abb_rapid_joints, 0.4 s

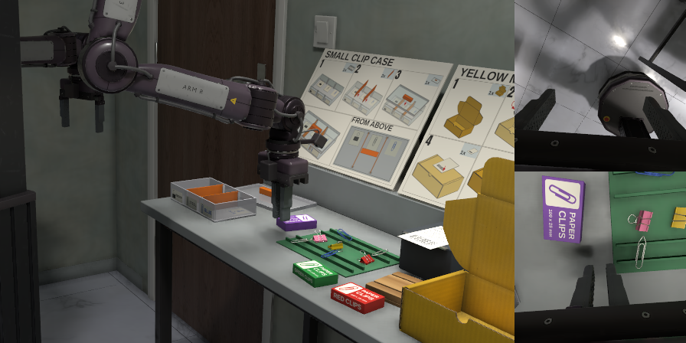R joints -16 -7 39 96 -23 -76 8, 288 -404 852, 3 -1 -100, -42 -91 0, 14. L joints -3 -1 9 96 -1 -93 -8, 432 279 932, 0 0 -100, 0 -100 0, 110. Torso joints 945. Base. Camera -912 -1031 1274, 84 48 -24, 50 -86 4
T_ROB_R: MoveAbsJ [-16.2,-7.0,39.0,95.6,-23.1,-75.9,8.2], vmax, fine, tool0;
T_ROB_R: g_MoveTo 14.3;
T_ROB_L: MoveAbsJ [-3.1,-0.5,8.7,95.9,-0.7,-92.7,-8.0], vmax, fine, tool0;
T_ROB_L: g_MoveTo 110.0;
Set_torso [944.6];
Set_base [0.0,0.0,0.0];

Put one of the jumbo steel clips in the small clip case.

T_ROB_R: MoveAbsJ [-11.1,-3.4,48.5,88.5,-27.2,-77.1,3.7], vmax, fine, tool0;
T_ROB_R: g_MoveTo 25.3;
T_ROB_L: MoveAbsJ [-3.2,-0.6,8.8,95.9,-0.7,-92.7,-8.1], vmax, fine, tool0;
Set_base [-0.1,-0.1,0.0];
